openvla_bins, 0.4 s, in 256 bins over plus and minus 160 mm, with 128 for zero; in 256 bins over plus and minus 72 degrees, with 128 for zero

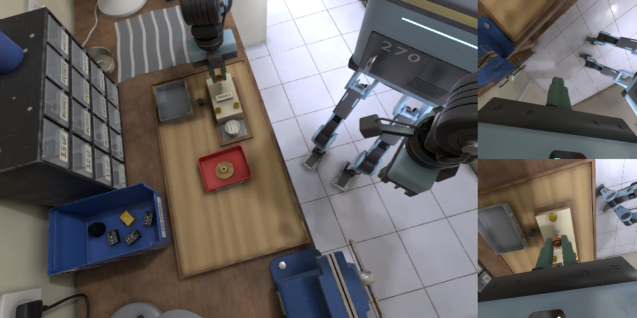R -56 -230 661, 9 35 93, 96 -26 1, 17. L 274 28 441, 9 35 93, 58 -78 23, 0. Base. Camera 1532, -9 -34 -93

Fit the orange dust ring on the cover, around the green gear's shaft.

128 130 134 128 128 128 27 128 128 128 128 128 128 0 128 128 128
